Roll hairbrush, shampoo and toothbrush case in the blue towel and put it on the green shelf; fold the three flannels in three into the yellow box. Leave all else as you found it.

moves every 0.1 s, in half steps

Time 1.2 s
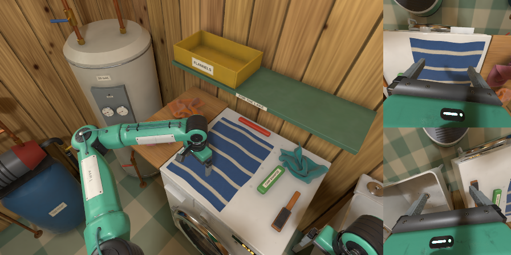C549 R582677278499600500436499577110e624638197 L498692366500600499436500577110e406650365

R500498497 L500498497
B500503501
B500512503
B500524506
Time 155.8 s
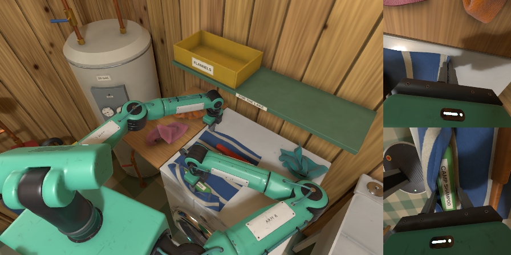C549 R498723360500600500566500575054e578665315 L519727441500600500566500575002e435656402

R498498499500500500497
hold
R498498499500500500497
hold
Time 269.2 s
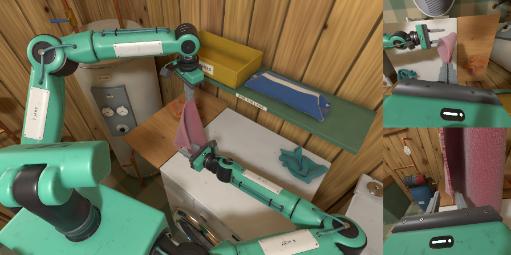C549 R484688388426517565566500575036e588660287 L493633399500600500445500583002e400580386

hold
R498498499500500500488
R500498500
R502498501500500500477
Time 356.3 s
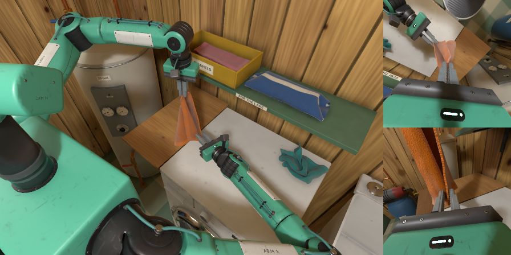C549 R502683399448514584585500553014e566654271 L487633404500600500406499533004e398584431

hold
hold
hold
hold
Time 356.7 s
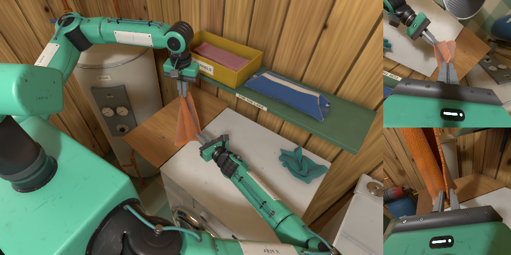C549 R502683399448514584585500553014e566654271 L487634404500600500406499533004e398584431

hold
hold
hold
hold
R498498499
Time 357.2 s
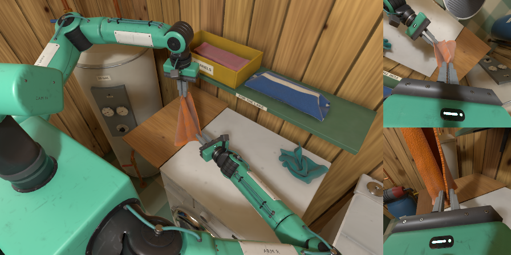C549 R502683399448514584585500553014e566654271 L487633404500600500406499533004e398584431

R503496497
R507496495
R504496495
hold
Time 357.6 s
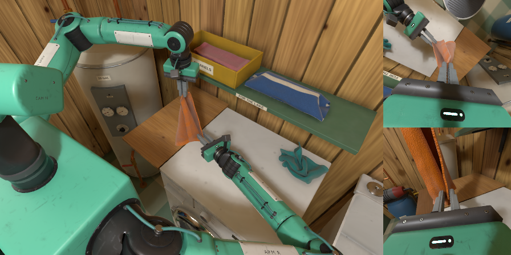C549 R503683399448514584585500553014e566653270 L487633404500600500406499533004e398584431

hold
hold
hold
hold
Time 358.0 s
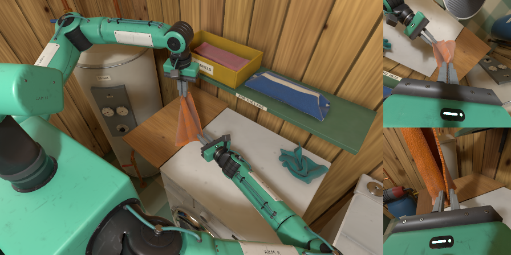C549 R503683399448514584585500553014e566653270 L487634404500600500406499533004e398584431

hold
hold
hold
hold
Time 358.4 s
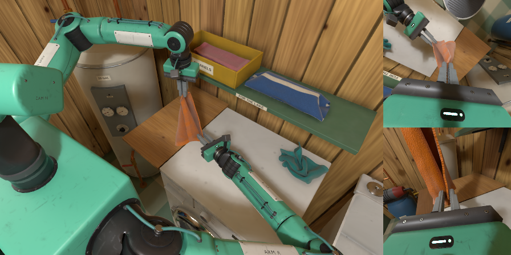C549 R503683399448514584585500553014e566653270 L487634404500600500406499533004e398584431

hold
hold
hold
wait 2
R497498497501500498508
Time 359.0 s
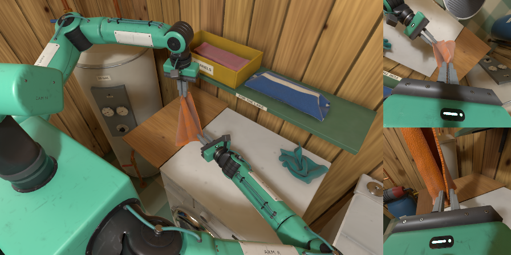C549 R503683399448514584585500553014e566653270 L487634404500600500406499533004e398584431

R495498496501502498516
R494498495
R494498495
hold
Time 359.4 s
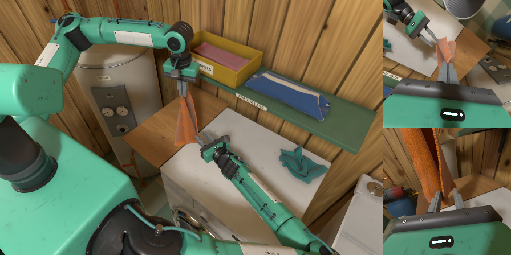C549 R503682398449514585585500552030e566654269 L487633404500600500406499533004e398584431

hold
hold
hold
hold
